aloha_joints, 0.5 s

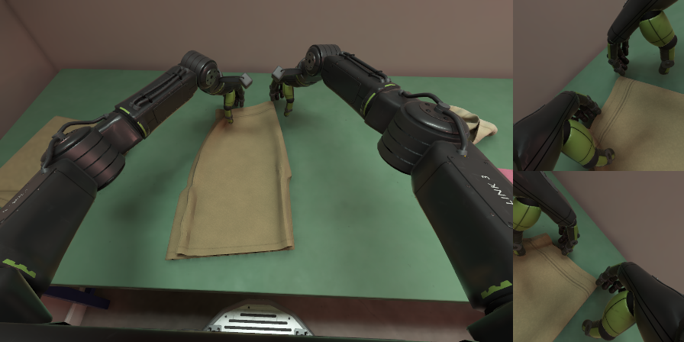R joints 78 5 -81 29 86 -46 -6, 707 -47 869, -4 9 -100, 89 46 1, 62, tips 15 8 124, 21 85 125, 4 85 125, -13 86 122, -28 88 109. L joints 67 16 -62 53 53 -56 20, 682 91 860, -3 -8 -100, -96 27 1, 62, tips 15 -9 124, 21 -86 125, 3 -85 125, -13 -85 121, -28 -88 109. Torso joints 411. Base. Head 2 54. Camera 98 3 1370, 58 2 -81, 4 -100 0
[1.163, 0.272, -1.087, 0.930, 0.920, -0.971, 0.340, 0.64, 0.015, -0.009, 0.124, 0.021, -0.086, 0.125, 0.003, -0.085, 0.125, -0.013, -0.085, 0.121, -0.028, -0.088, 0.109, 1.353, 0.084, -1.415, 0.503, 1.506, -0.795, -0.104, 0.65, 0.015, 0.008, 0.124, 0.021, 0.085, 0.125, 0.004, 0.085, 0.125, -0.013, 0.086, 0.122, -0.028, 0.088, 0.109, 0.411, 0.000, 0.000, 0.000, 0.038, 0.949]

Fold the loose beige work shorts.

[1.138, 0.324, -1.081, 0.981, 0.910, -0.974, 0.356, 0.65, 0.015, -0.008, 0.124, 0.021, -0.085, 0.125, 0.004, -0.085, 0.126, -0.013, -0.086, 0.122, -0.028, -0.088, 0.109, 1.366, -0.114, -1.322, 0.170, 1.547, -0.803, -0.311, 0.65, 0.015, 0.008, 0.124, 0.021, 0.084, 0.125, 0.004, 0.086, 0.125, -0.013, 0.085, 0.122, -0.028, 0.088, 0.109, 0.412, 0.000, 0.000, 0.000, 0.038, 0.949]
